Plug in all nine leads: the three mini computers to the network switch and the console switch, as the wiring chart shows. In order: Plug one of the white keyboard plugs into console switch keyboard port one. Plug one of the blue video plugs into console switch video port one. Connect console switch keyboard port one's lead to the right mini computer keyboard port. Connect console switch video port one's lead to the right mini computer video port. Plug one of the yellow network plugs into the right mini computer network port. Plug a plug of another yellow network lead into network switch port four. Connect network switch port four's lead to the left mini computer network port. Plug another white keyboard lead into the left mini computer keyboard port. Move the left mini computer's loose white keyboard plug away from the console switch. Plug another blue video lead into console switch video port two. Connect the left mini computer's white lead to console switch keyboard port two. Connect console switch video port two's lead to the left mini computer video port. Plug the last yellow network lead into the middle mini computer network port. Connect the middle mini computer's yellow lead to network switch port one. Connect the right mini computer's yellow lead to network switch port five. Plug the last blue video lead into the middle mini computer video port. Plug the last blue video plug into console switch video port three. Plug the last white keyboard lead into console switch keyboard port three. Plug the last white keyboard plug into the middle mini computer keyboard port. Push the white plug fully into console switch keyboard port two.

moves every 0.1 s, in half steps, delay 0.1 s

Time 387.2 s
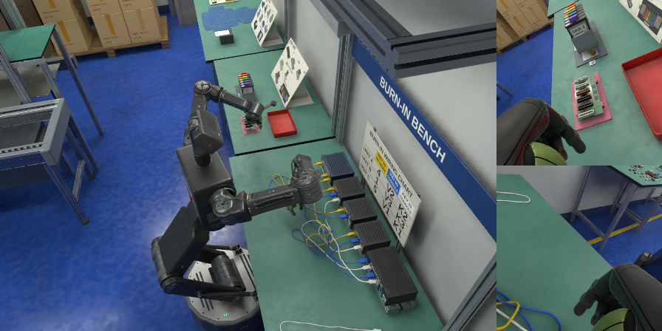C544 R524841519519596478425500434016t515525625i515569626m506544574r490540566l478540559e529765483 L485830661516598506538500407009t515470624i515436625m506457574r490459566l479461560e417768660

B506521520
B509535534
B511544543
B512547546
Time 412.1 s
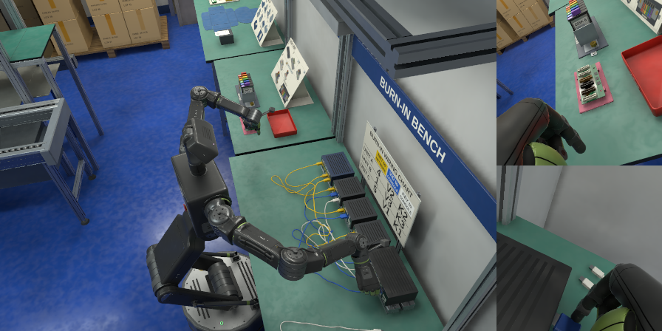C544 R589852426522597500511498401008t518529625i516559625m507545563r490543556l478542551e509783418 L483830648516598506536500407009t515470624i515436625m506457574r490459566l479461560e415768648

hold
Rt499514496i502486495
hold
hold
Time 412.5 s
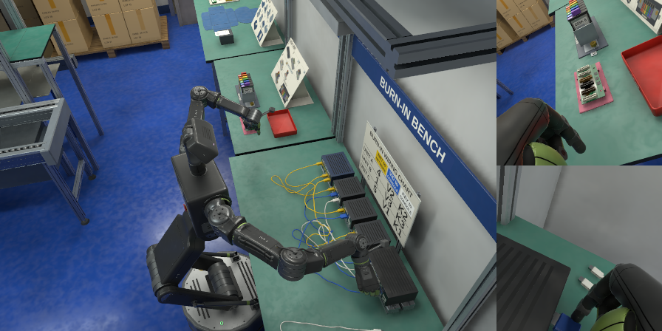C544 R588852425522597500511498401008t518529625i516559625m507545563r490543556l478542551e509784418 L483830648516598506536500407009t515470624i515436625m506457574r490459566l479461560e415768648

hold
hold
hold
R498496500502498500500
R496496499502494500500
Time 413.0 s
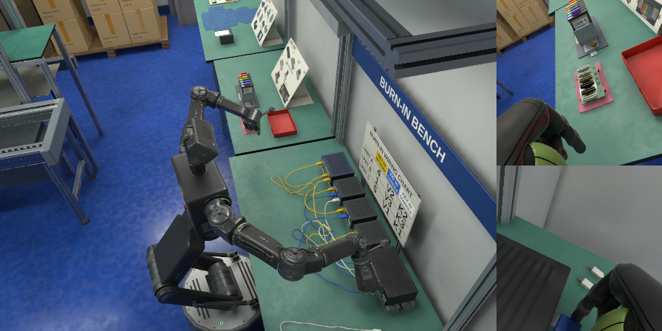C544 R588852425522597500511498401008t517529625i516559625m507545563r490543556l478542551e509783417 L483830648516598506536500407009t515470624i515436625m506457574r490459566l479461560e415768648

R498496500502492498500
R500496500502494498500
R504496499
R506498499
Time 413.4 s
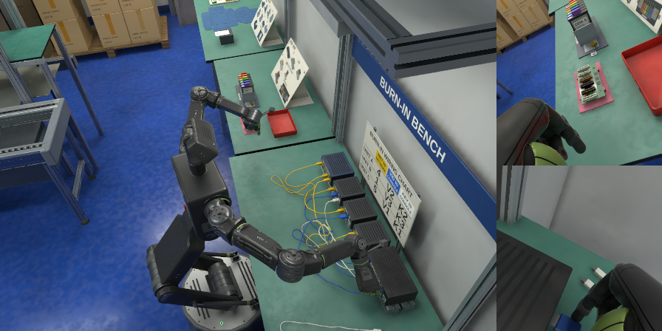C544 R589852425523597503515499401008t517529625i516559625m507545563r490543556l478542551e508783416 L483830648516598506536500407009t515470624i515436625m506457574r490459566l479461560e415768648

R506498501
hold
Rt503516496i503483494
Rt503519494i504481492
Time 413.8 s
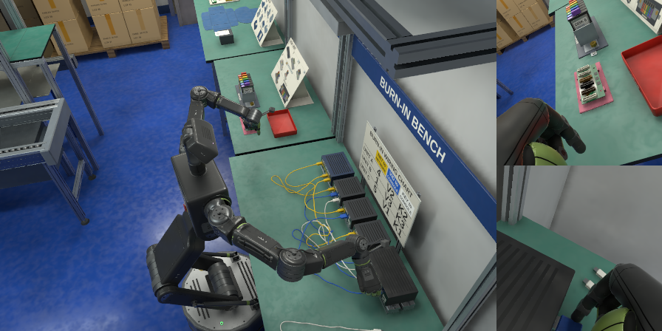C544 R590852425522597503515499401008t515529625i516559625m507545563r490543556l478542551e508784417 L483830648516598506536500407009t515470624i515436625m506457574r490459566l479461560e415768648

Rt503522493i504478491
Rt503525491i504476489
R502498502500498500500t504527490i503473487
Rt504528490
